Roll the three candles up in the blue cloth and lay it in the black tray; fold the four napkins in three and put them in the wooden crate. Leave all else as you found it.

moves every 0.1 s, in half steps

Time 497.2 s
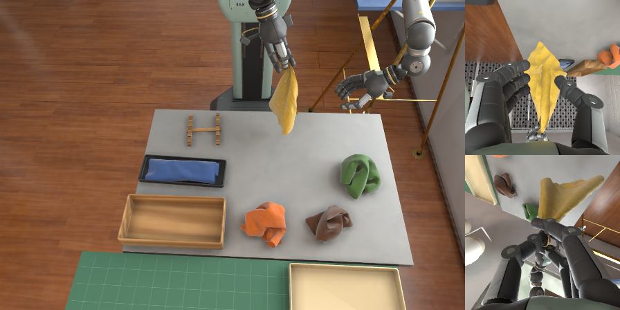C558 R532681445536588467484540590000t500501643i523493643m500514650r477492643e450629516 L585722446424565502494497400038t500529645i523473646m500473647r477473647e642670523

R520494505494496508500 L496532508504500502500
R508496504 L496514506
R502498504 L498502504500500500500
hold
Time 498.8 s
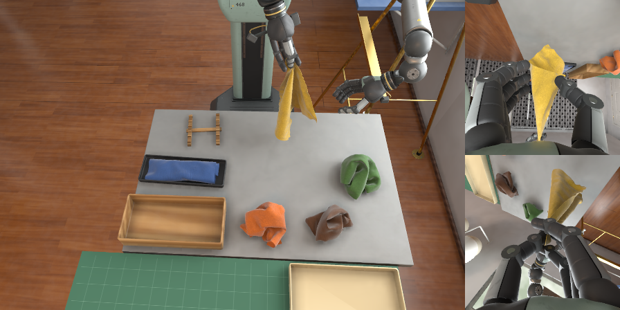C558 R537681445532588465480542589000t500501643i523493643m500514650r477492643e454628517 L585728447423564505494500400039t500529645i523472646m500473647r477472647e643672523

hold
hold
hold
hold
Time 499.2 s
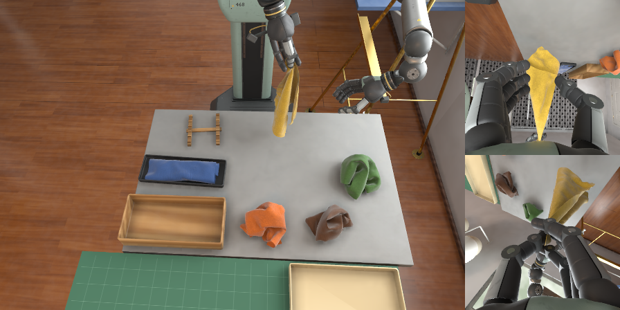C558 R537681445532588465480542589000t500501643i523493643m500514650r477492643e454628517 L585728447423564505494500400039t500529645i523472646m500473647r477472647e643672523

hold
hold
hold
hold
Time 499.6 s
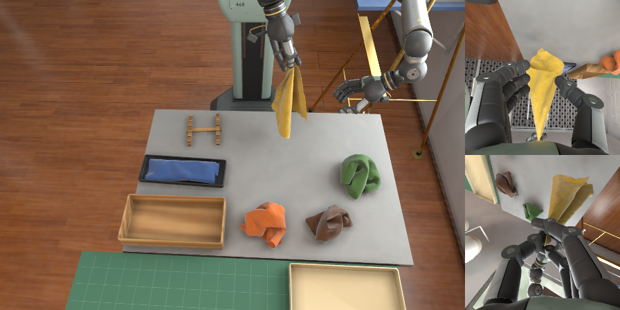C558 R537681445532588465480542589000t500501643i523493643m500514650r477492643e454628517 L585728447423564505494500400039t500529645i523472646m500473647r477472647e643672523

hold
hold
hold
hold
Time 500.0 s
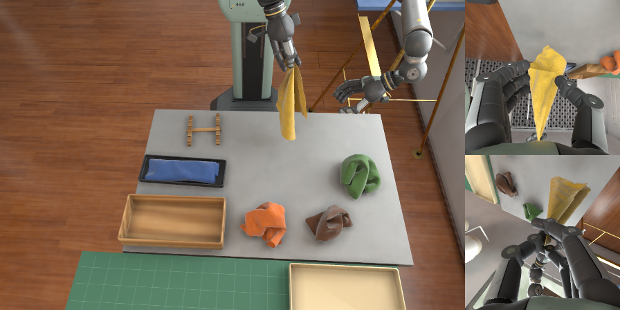C558 R537681445532588465480542589000t500501643i523493643m500514650r477492643e454628517 L585728447423564505494500400039t500529645i523472646m500473647r477472647e643672523

hold
hold
hold
hold
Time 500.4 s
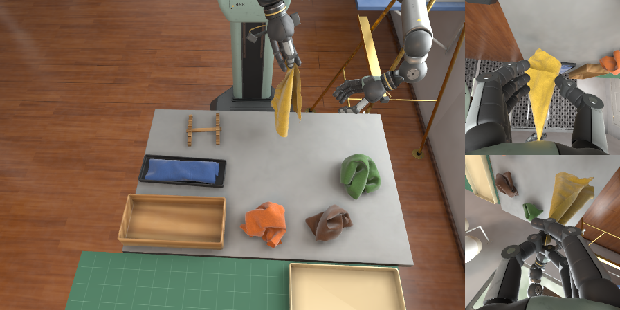C558 R537681445532588465480542589000t500501643i523493643m500514650r477492643e454628517 L585728447423564505494500400039t500529645i523472646m500473647r477472647e643672523

hold
hold
hold
hold
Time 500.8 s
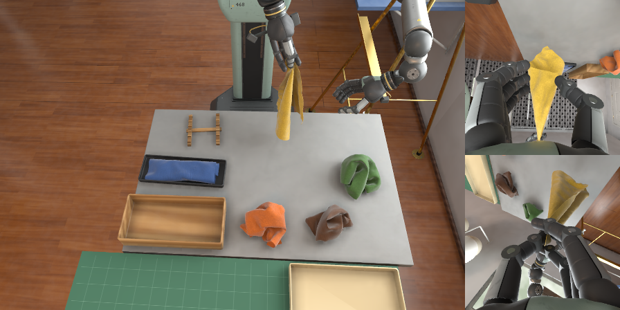C558 R537681445532588465480542589000t500501643i523493643m500514650r477492643e454628517 L585728447423564505494500400039t500529645i523472646m500473647r477472647e643672523

hold
hold
hold
hold
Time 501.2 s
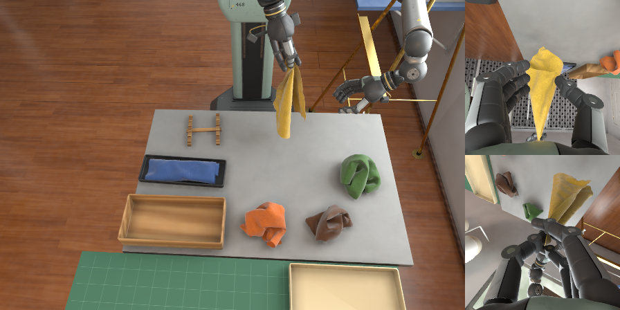C558 R537681445532588465480542589000t500501643i523493643m500514650r477492643e454628517 L585728447423564505494500400039t500529645i523472646m500473647r477472647e643672523

hold
hold
hold
hold
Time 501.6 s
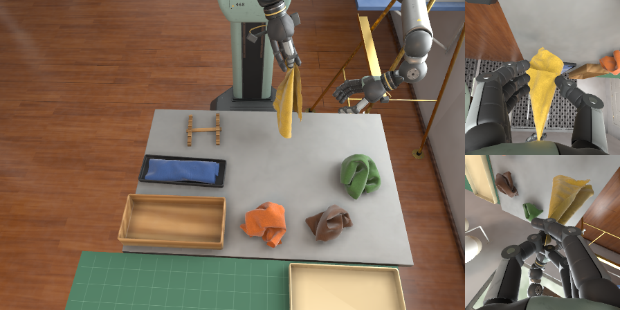C558 R537681445532588465480542589000t500501643i523493643m500514650r477492643e454628517 L585728447423564505494500400039t500529645i523472646m500473647r477472647e643672523

hold
hold
hold
hold
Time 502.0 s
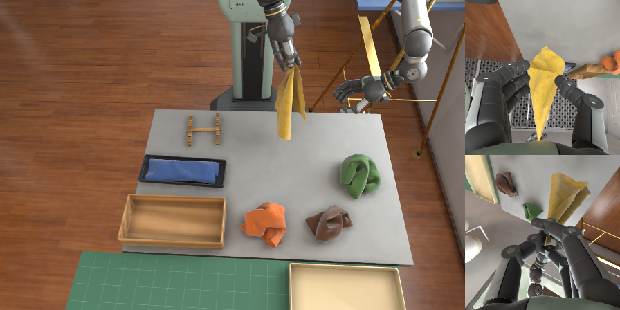C558 R537681445532588465480542589000t500501643i523493643m500514650r477492643e454628517 L585728447423564505494500400039t500529645i523472646m500473647r477472647e643672523

hold
hold
hold
hold
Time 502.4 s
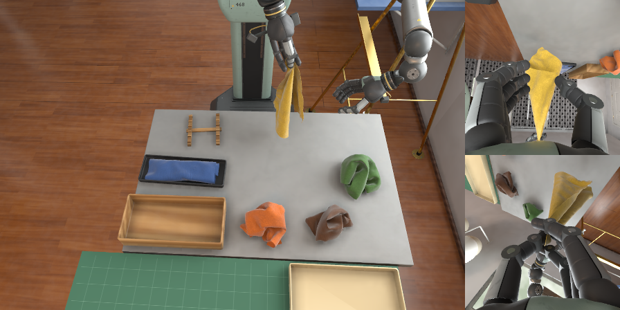C558 R537681445532588465480542589000t500501643i523493643m500514650r477492643e454628517 L585728447423564505494500400039t500529645i523472646m500473647r477472647e643672523

hold
hold
hold
hold
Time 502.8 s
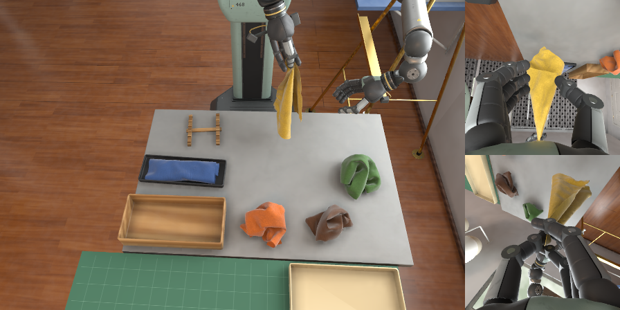C558 R537681445532588465480542589000t500501643i523493643m500514650r477492643e454628517 L585728447423564505494500400039t500529645i523472646m500473647r477472647e643672523

hold
hold
hold
hold
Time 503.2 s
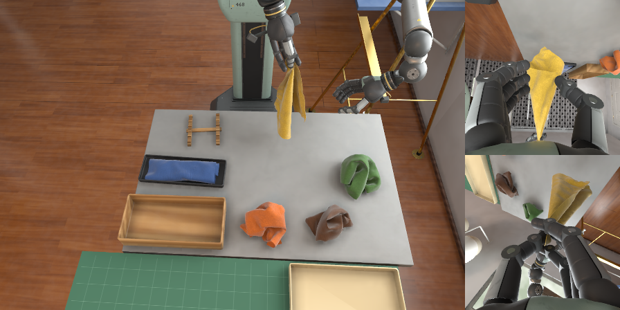C558 R537681445532588465480542589000t500501643i523493643m500514650r477492643e454628517 L585728447423564505494500400039t500529645i523472646m500473647r477472647e643672523

hold
hold
hold
hold
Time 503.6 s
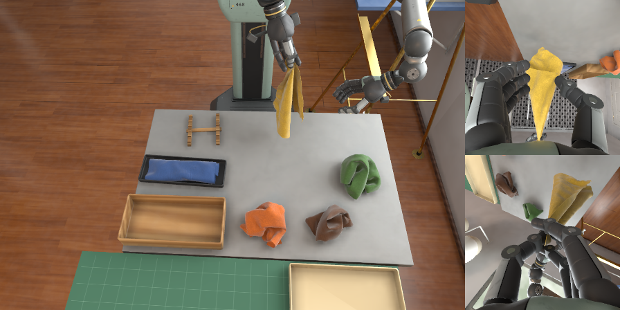C558 R537681445532588465480542589000t500501643i523493643m500514650r477492643e454628517 L585728447423564505494500400039t500529645i523472646m500473647r477472647e643672523

hold
hold
hold
hold
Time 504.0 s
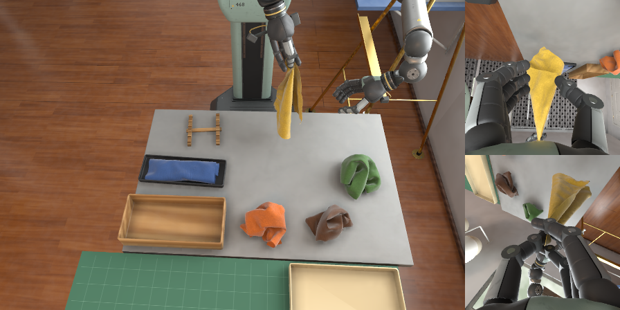C558 R537681445532588465480542589000t500501643i523493643m500514650r477492643e454628517 L585728447423564505494500400039t500529645i523472646m500473647r477472647e643672523

hold
hold
hold
hold
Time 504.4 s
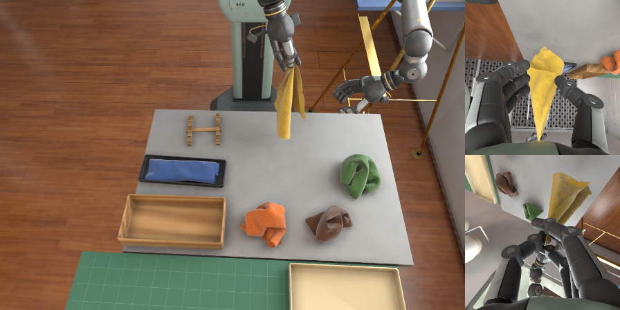C558 R537681445532588465480542589000t500501643i523493643m500514650r477492643e454628517 L585728447423564505494500400039t500529645i523472646m500473647r477472647e643672523

hold
hold
R498498502500496502500
R498498504498492504500
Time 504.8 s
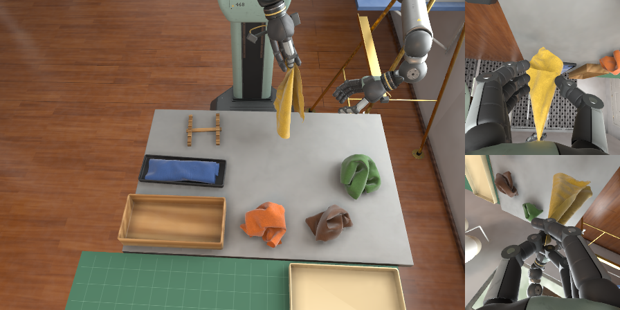C558 R536681445532589466479542589000t500501643i523493643m500514650r477492643e455628517 L585728447423564505494500400039t500529645i523472646m500473647r477472647e643672523

R498498504494486506500
R498498504492482508500
R500498504493478510500
R500498504491476512500
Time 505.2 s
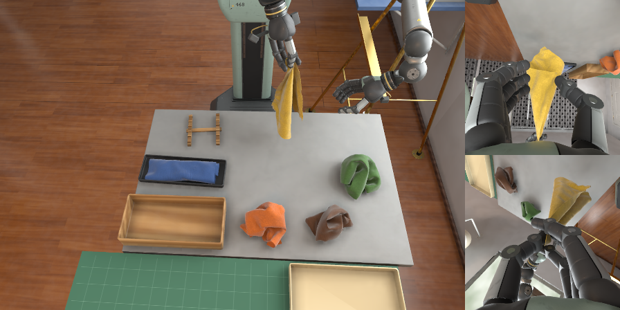C558 R537681445531589466465544583000t500502643i523493643m500514650r477492643e456627518 L585728447423564505494500400039t500529645i523472646m500473647r477472647e643672523

R498500504491476512500
R498498506491476512500
R498498504491476512500
R498498504493476512500
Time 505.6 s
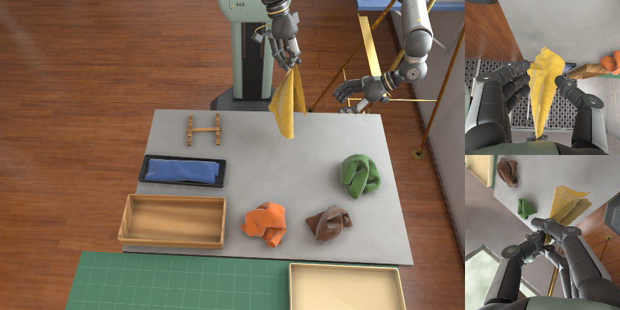C558 R537681445528589465447545572000t500502643i523493643m500514650r477492643e458625520 L585728447423564505494500400039t500529645i523472646m500473647r477472647e643672523

R500498504493476512500
R500498504491476512500
R500500504491476512500
R498498504491476510500
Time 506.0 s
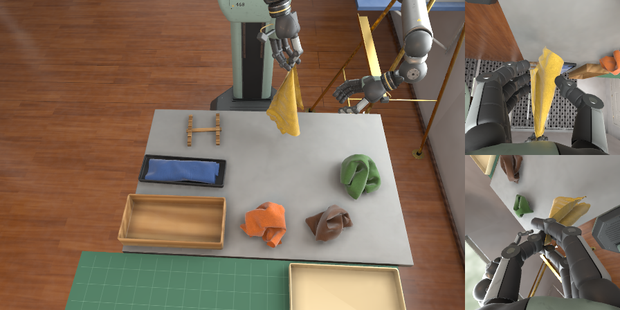C558 R537681446526590464431543558000t500502643i523493643m500514650r477492643e460623522 L585728447423564505494500400039t500529645i523472646m500473647r477472647e643672523

R498498504491476512500
R498498504491476512500
R500500506491476512500
R498500506491476512500
